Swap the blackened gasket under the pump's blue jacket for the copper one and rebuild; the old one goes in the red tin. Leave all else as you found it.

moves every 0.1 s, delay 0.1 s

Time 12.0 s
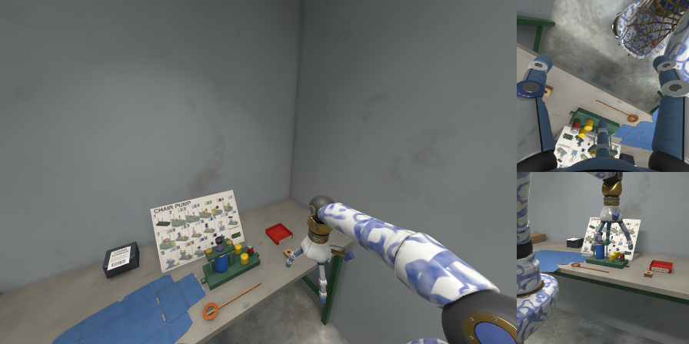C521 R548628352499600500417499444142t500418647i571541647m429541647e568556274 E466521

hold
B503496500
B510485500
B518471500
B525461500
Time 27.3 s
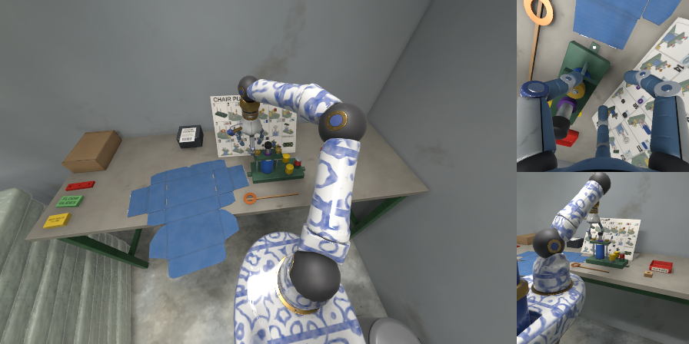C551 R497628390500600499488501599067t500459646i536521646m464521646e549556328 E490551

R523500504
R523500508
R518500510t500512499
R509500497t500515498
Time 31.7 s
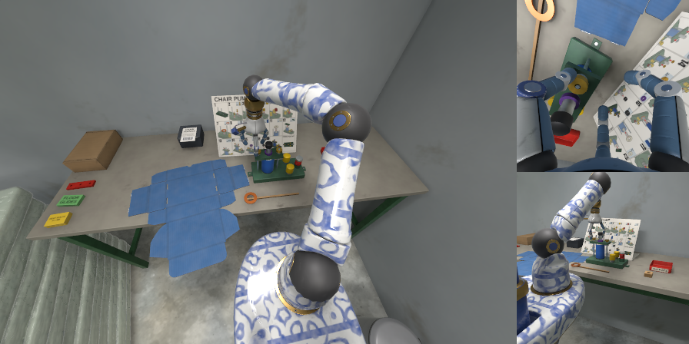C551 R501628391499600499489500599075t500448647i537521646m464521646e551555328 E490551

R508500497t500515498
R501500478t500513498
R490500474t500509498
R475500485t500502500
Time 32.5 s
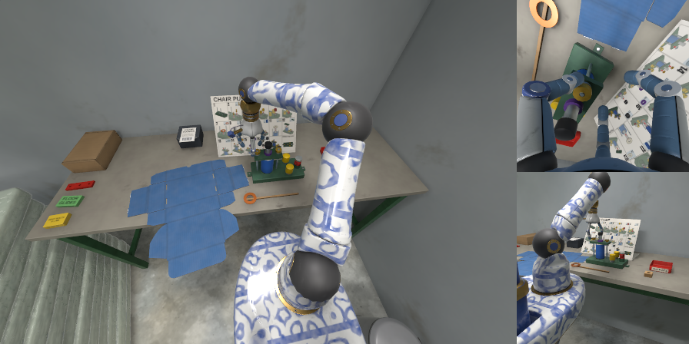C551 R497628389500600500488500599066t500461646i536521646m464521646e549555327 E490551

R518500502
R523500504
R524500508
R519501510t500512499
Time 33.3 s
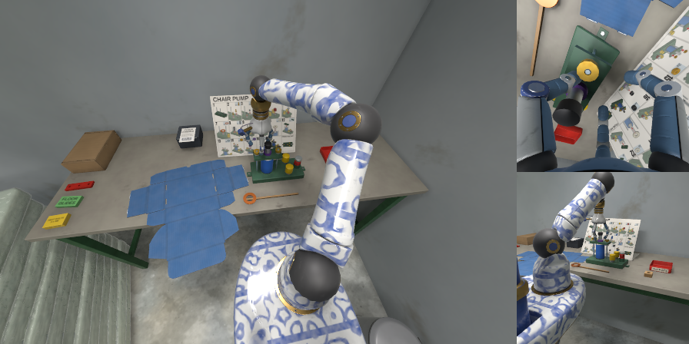C551 R506628388500600500488500599066t500460646i536521646m464521646e555553324 E490551

R472500504t500496501
R482500520t500495501
R499500520
R511500509
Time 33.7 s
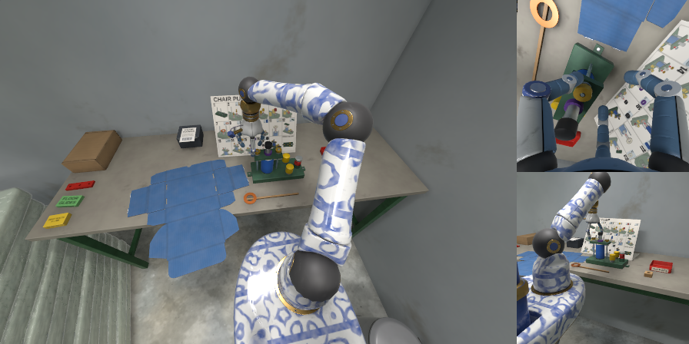C551 R496628388500600500488500599066t500460647i536521646m464521646e549555327 E490551

R518499502
R523500504e508496495
R524500508t500505499
R518500510t500512499
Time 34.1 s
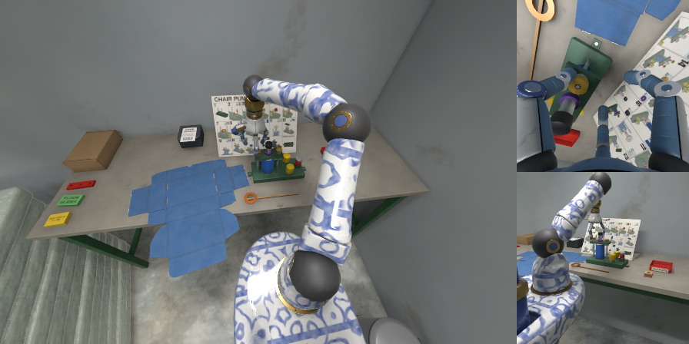C551 R501628391499600499489501599075t500448647i537521646m464521646e552555328 E490551

R508500498t500515498
R502500478t500514498
R490500473
R474499484t500502500
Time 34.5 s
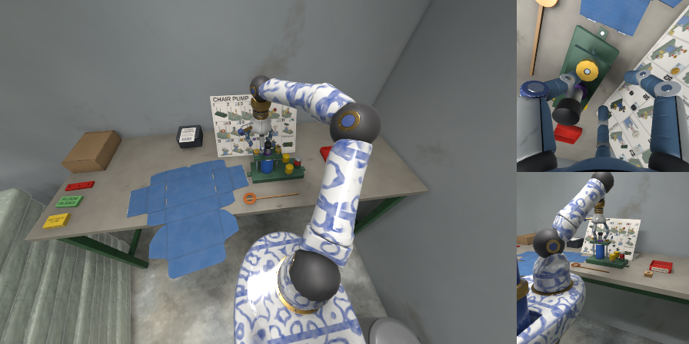C551 R506628388500600500488500599066t500461646i537521646m464521646e554553324 E490551

R473500496t500496501
Rt500495501
Rt500496501
R500500500
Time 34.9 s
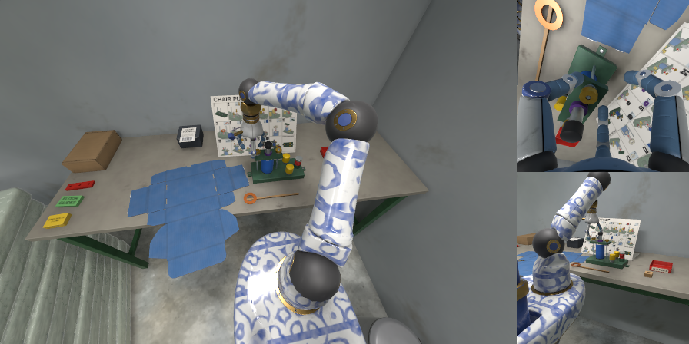C551 R497628384500600500488500599066t500460646i536521646m464521646e551552324 E490551

R499500500t500499500
R498500508
R497499521
R501500521
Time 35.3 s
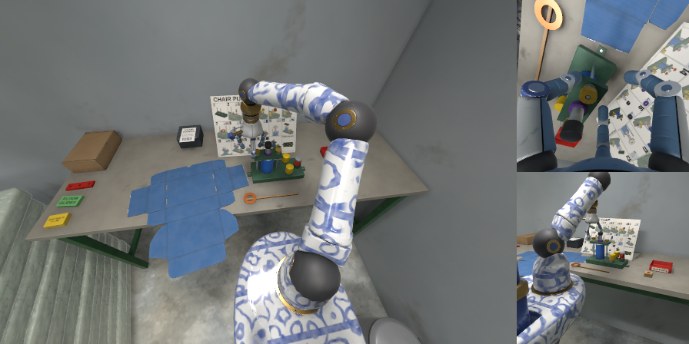C551 R497628386500600500488500599067t500458646i536521646m464521646e550553325 E490551

R511500509
R518499501
R523500504
R523500509
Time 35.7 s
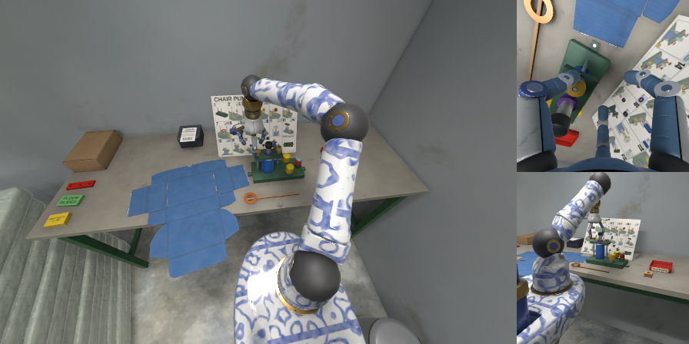C551 R499628390499600500489500599071t500453647i537521646m464521646e551556328 E490551

R518500510t500513499
R508500497t500516499
R502500478t500514499
R489500473t500509499
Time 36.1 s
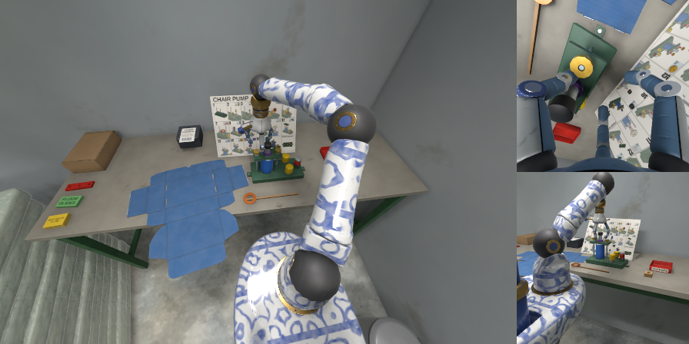C551 R506628391500600500488500599069t500456647i536521646m464521646e554555326 E490551

R474500485t500501500
R472500504t500496500
R483499520t500494501
R499499520
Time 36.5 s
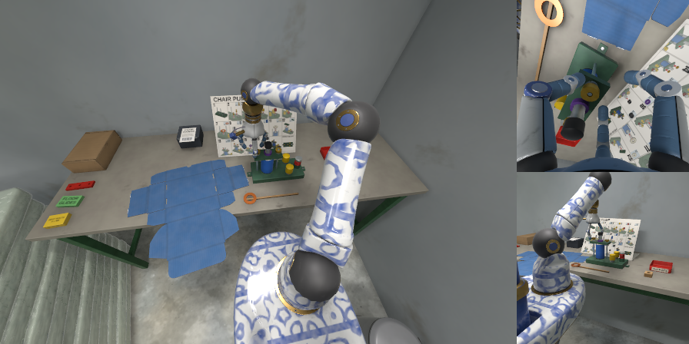C551 R498628386500600500488500599065t500462646i536521646m464521646e551553325 E490551

R511500509
R518500502
R522500504e508496495
R523500509t500506499
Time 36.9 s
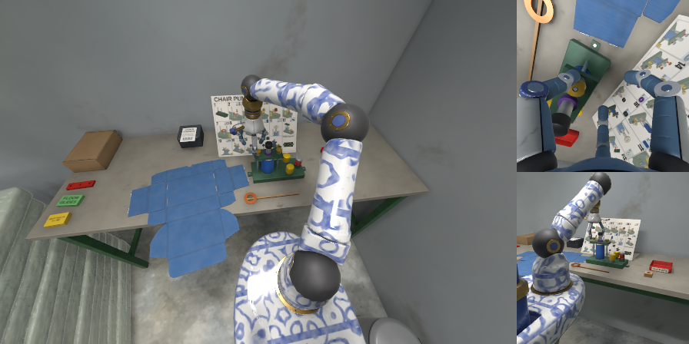C551 R499628390499600499489500599071t500453647i537521646m464521646e551556328 E490551

R518500510t500513499
R509501497t500516498
R502500478t500514498
R489499474t500509498
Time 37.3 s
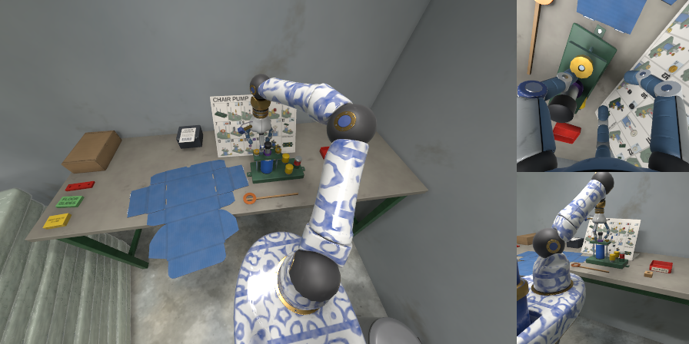C551 R506628391500600500488500599069t500456647i536521646m464521646e553555326 E490551

R474499485t500501500
R472501504t500496501
R483500520t500494501
R499499520t500496501
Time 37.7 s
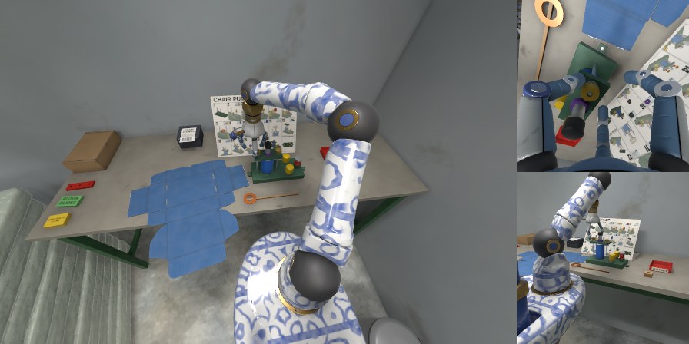C551 R498628386500600500488500599065t500462646i536521646m464521646e551553325 E490551

R511500509
R518500502
R523500504
R524500508
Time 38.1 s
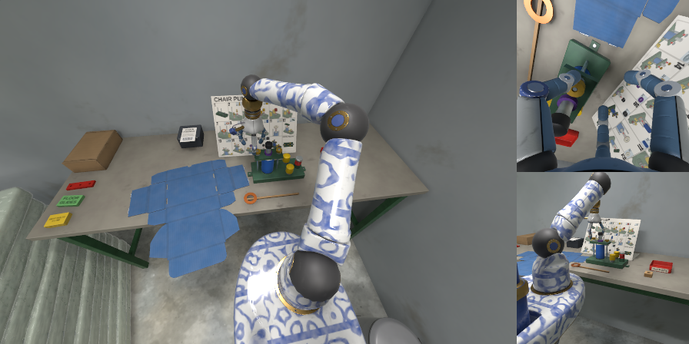C551 R499628391499600499489500599070t500454647i537521646m464521646e551556328 E490551

R519500510t500512499
R509501497t500515499
R502500478t500514498
R490499474t500509499
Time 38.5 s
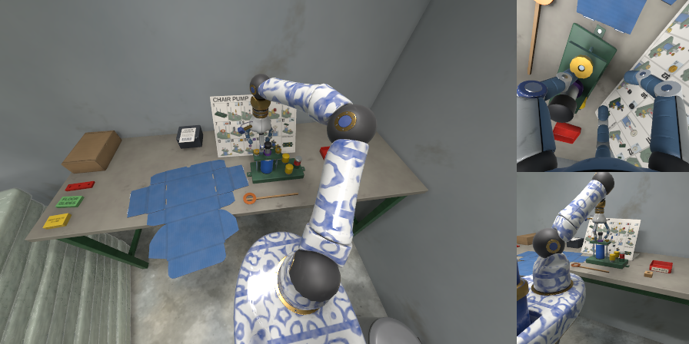C551 R506628391500600499488500599069t500456647i537521646m464521646e554555326 E490551

R474499485t500501500
R472500504t500496501
R482500520t500495501
R499500520
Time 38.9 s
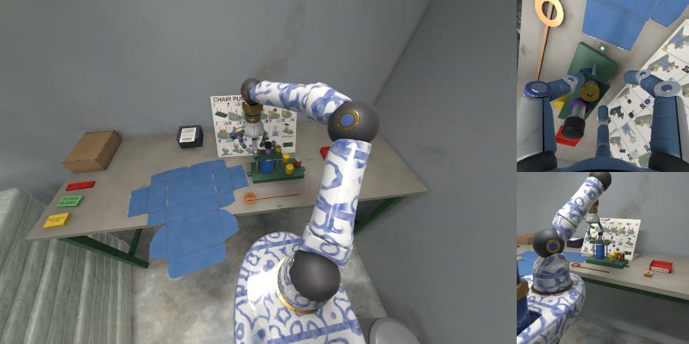C551 R498628386500600500488500599065t500462646i537521646m464521646e551553325 E490551

R511500509t500498500e501501500
R518499502
R523500504
R524500508
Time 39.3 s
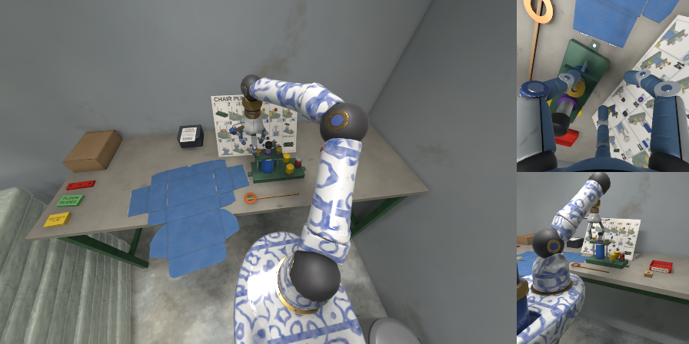C551 R499627391499600500489500599070t500454647i537521646m464521646e550555328 E490551

R519500509t500512499
R507501497t500515499
R501500477t500510499
R490499473t500506499
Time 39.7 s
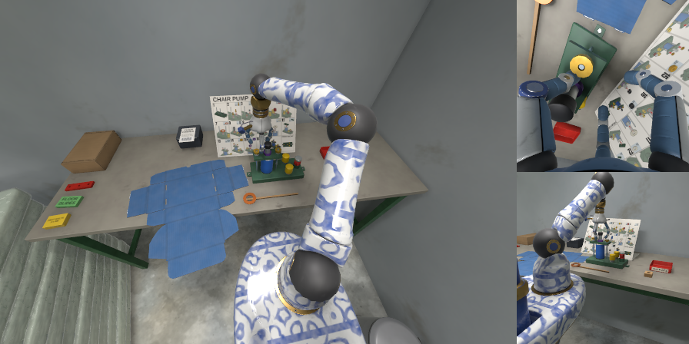C551 R506628391500600500488500599068t500458646i537521646m464521646e553555326 E490551

R474499485t500501500
R474501497t500496500
R487501500t500495501
R498499499500500500500
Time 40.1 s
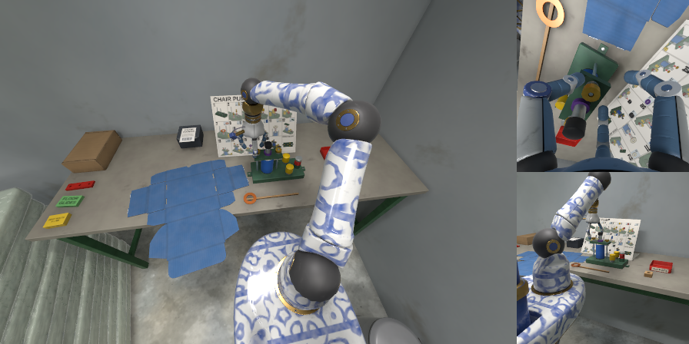C551 R498628384500600500488500599065t500462646i537521646m464521646e551552324 E490551

hold
Rt500501500m500499501
R502500499500498500500t500505500i496498500m503497501
R506500497500495500500
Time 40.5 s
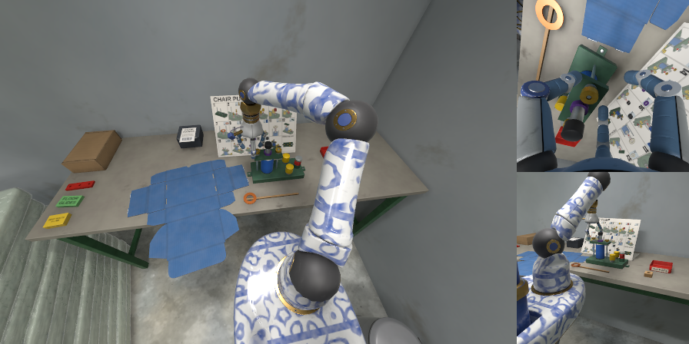C551 R497627384500600500488500599067t500458647i537521646m464521646e551552324 E490551

R508500496500494500500t500505500i496498500m504497500
R508499496500493500500t500505500i496498500m505497500
R507499496500493500500t500505500i496497500m505497500
R508500496500493500500t500505500i496497500m505497500
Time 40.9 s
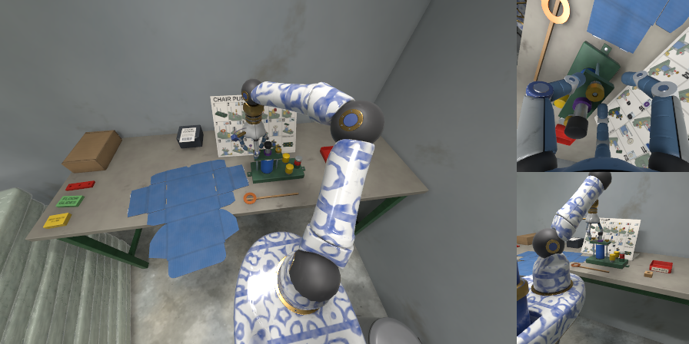C551 R500627383500600500480500598057t500465647i532519647m468518647e553551323 E490551

R506500497500495500500t500505500i496497500m505497500
Rt500505500i496498500m505497500
Rt500505500i496498500m505497500
Rt500505500i496498500m505497500
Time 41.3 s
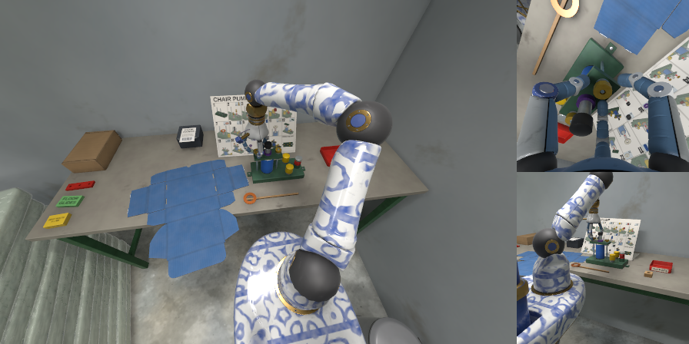C551 R502627382500600500473500596044t500471647i528516647m474515647e555551321 E490551

Rt500505500i496498500m505497500
Rt500505500i496498500m505497500
Rt500505500i496498500m505497500
Rt500505500i496498500m505497500
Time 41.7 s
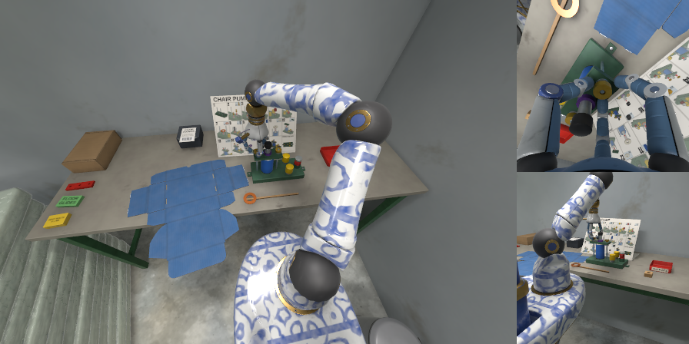C551 R502627382500600500473500596032t500477647i523513647m480511647e555551321 E490551

Rt500505500i496498500m505497500
Rt500500499i496498500m501500499
Rt500500499i496498500
R500500500i496497500
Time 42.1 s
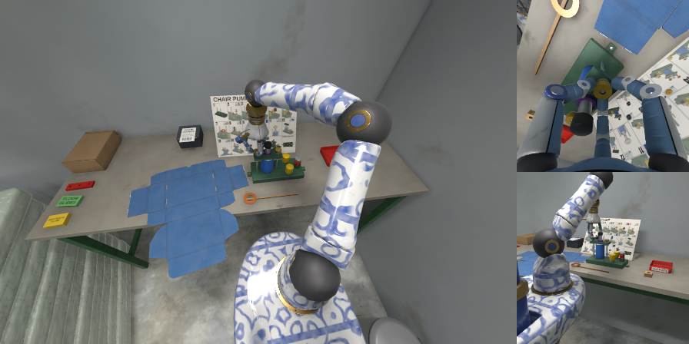C551 R502627382500600500473500596025t500480647i519511647m483510648e555551321 E490551

Ri496497500
Rt500504499i496497498m506496498
Rt500510496i489494494m513492494
Rt500515493i482490489m520489489
Rt500512494i484491491m517490491
Rt500509496i488493493m513492493
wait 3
R501498500
hold
hold
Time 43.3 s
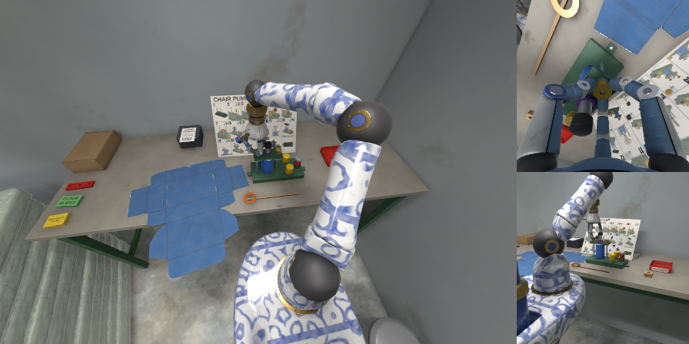C551 R502627382500600500473500596021t500481646i516509646m484509646e555551321 E490551

R501498500500496500500t500512494i484492491m516490491
R501498500500492500500t500510496i486493493m514491493
R500500500500487500500t500509496i487494494m513492493
R500500500500484500500
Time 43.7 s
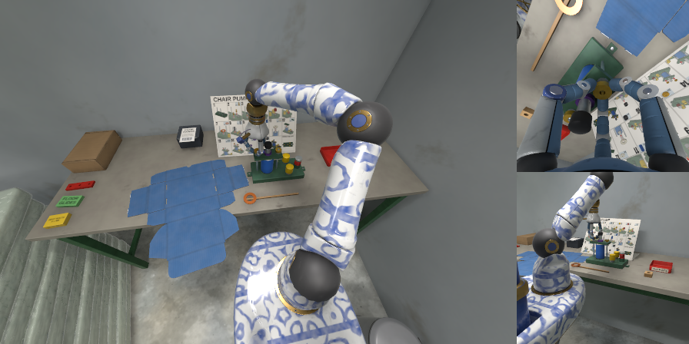C551 R502627382500600500465500594021t500481646i516509646m484509646e556551321 E490551

R501499500500482500500
R501499500500482499500
R500500500500482499500t500510496i486493493m514491493
R500499500500482500500t500512494i484491491m515490491
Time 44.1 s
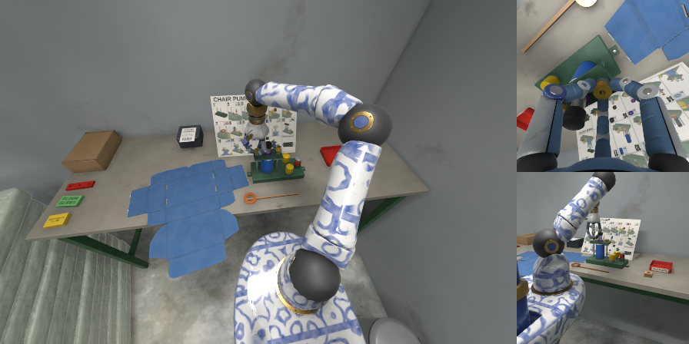C551 R502627382501600500442500581021t500481646i516510646m484510646e558553323 E490551

R501498500500482500500t500510496i486493493m513491493
R501498500500483500500t500509496i487493493
R500498500500486500500t500510496i486493493
R500496500500489500500t500512495i485492492m515490492
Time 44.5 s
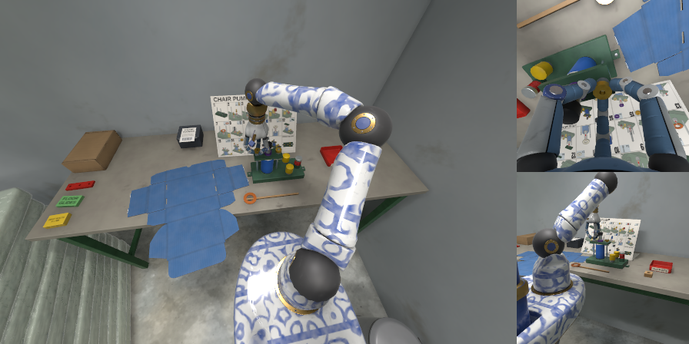C551 R502627382500600500423500564021t500481646i516509646m484509646e559555324 E490551

R500492500500494500500t500509496i487493494m513492494
R501486500
R500475500m513492493
R500467499t500510495i487493493m514491492
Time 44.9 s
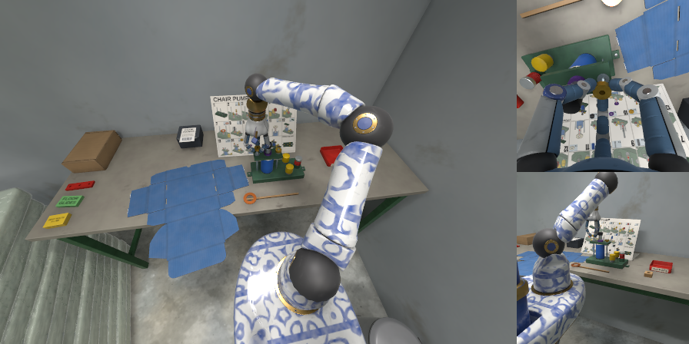C551 R503622382500600500418500558021t500481646i516509646m483509647e559555324 E490551

R500469497500505500500t500512495i485492492m516490491
R500476496500509500500t500513494i483491491m518489490
R500486495500508500500t500514493i483490490m519489489
R500494494500507500500
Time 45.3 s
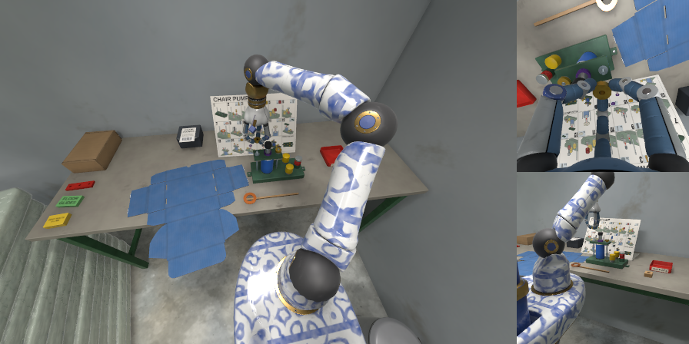C551 R502610381500600500423500564021t500481646i515509646m483509647e557551321 E490551

R501500493500507500500
R501504492500509500500
R501512487499512500500e501491488
R502521480499515500500e503489484
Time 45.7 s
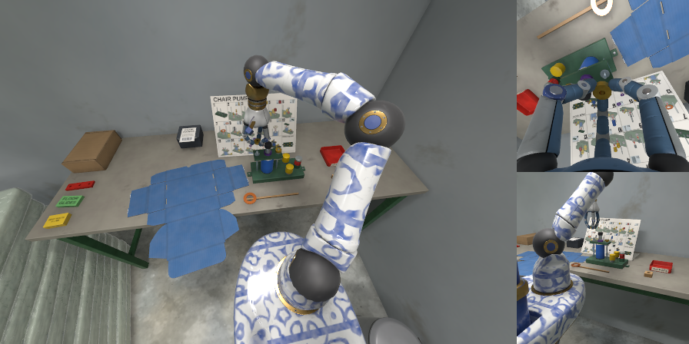C551 R503611377500600500432500573021t500481646i516509646m484509647e558549318 E490551

R502528475500517500500
R503532474500518500500
R503531475500518500500
R503530478500517500500
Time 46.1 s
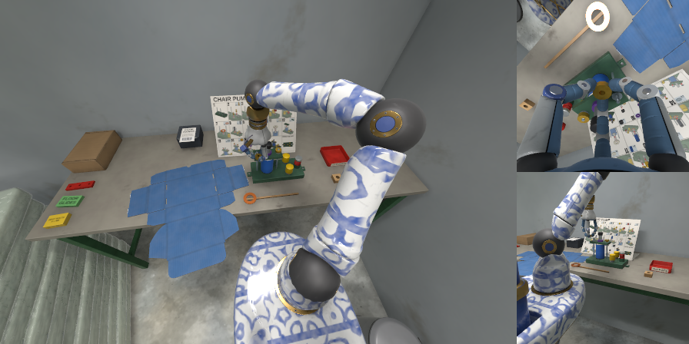C551 R504623367500600500452500588021t500481646i516509646m484509647e559544311 E490551

R502532482499516500500
R501535485499516501500
R501541489500517501500
R501545492500517500500
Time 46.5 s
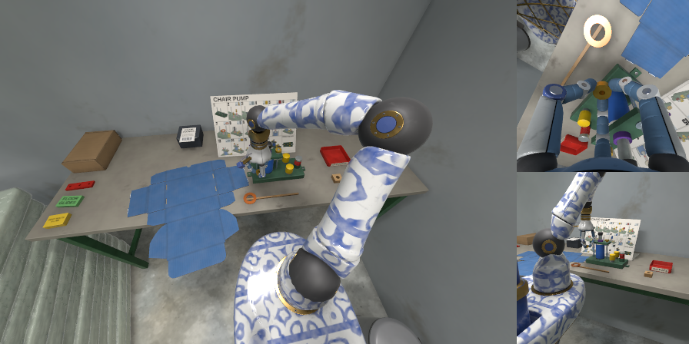C551 R504638359500600500476500597021t500481646i516509646m484509647e558542308 E490551

R500544496500510500500
R500541499
R501532500
R501522500
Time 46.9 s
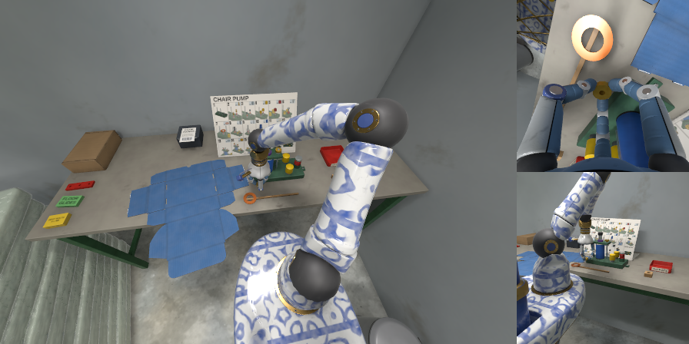C551 R505657358500600499488501599021t500481646i516509646m484509647e556546315 E490551

R500513500
R500508500
R500506500t500509496i488494494m513491493
R500505500
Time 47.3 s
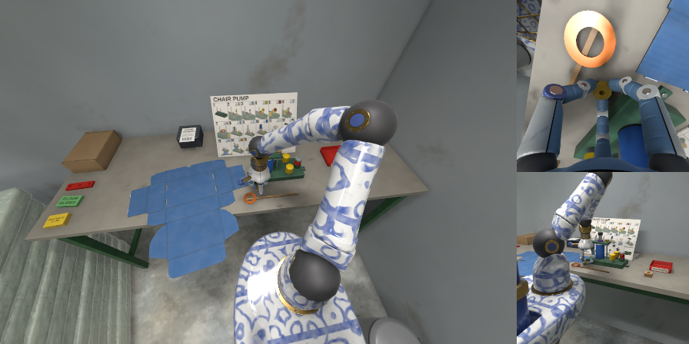C551 R505663358500600500488500599021t500481646i516509646m484509647e556549319 E490551

R500503500
hold
R500500500
hold
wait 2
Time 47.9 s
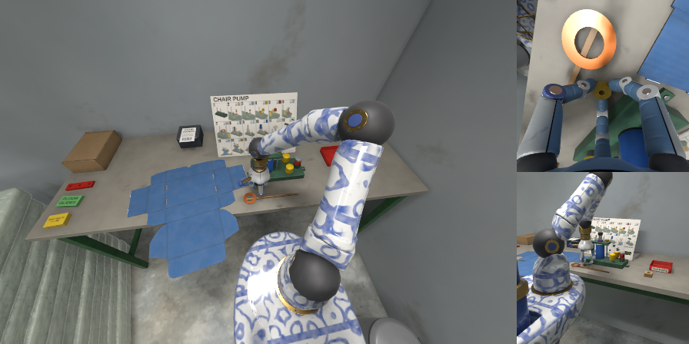C551 R505664358500600500488500599021t500481646i515509646m483509647e555550320 E490551

Rt500505498i494497497m507496497
Rt500501500i499500500m501500500
Rt500499500i501500500m499500500
Rt500498500i501501500m499501500
Rt500498500i502501500m498501500
